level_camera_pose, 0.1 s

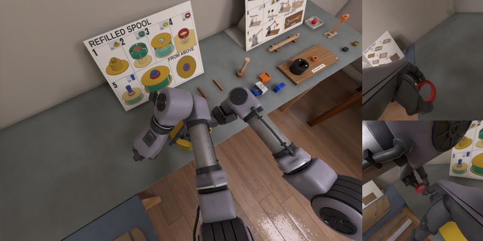R 18 532 130, -30 54 -78, -91 7 40, 71, tips 15 -12 123, 26 104 125, 5 43 74, -11 40 66, -27 38 60. L -112 542 137, 0 100 0, 74 1 67, 52, tips 15 -13 124, 23 -79 125, 5 -81 125, -12 -43 56, -28 -40 51. Base. Camera 646, -1 92 40, 100 1 0
R504633283470554422409507540071t500500500i500500500m500500500r500500500l500500500 L472635284500600500574501567052t500500500i500500500m500500500r500500500l500500500 B500500500

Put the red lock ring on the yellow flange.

Ri500501500 L472635284500600500574500567037t501482498i499509499m500509498 B492535435
